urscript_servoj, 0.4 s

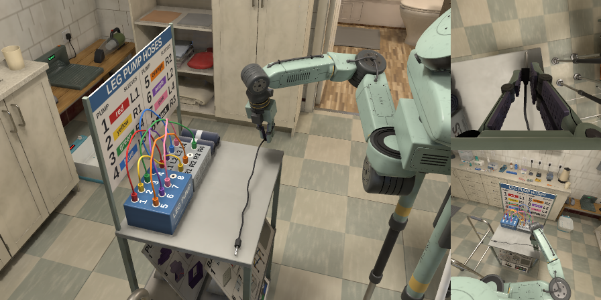R joints 86 112 -79 115 106 -106 -46, 571 -233 97, -16 -26 -95, -96 26 9, 15. Torso joints 598. Camera 479 859 858, 17 -78 -60, -98 -20 -1
servoj([1.4963, 1.9477, -1.3807, 2.0019, 1.8472, -1.8469, -0.7988])
rq_move(223)
set_torso([0.598])

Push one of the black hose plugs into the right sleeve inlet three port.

servoj([1.5573, 1.9328, -1.2374, 1.8863, 1.9620, -1.7922, -0.7351])
rq_move(243)
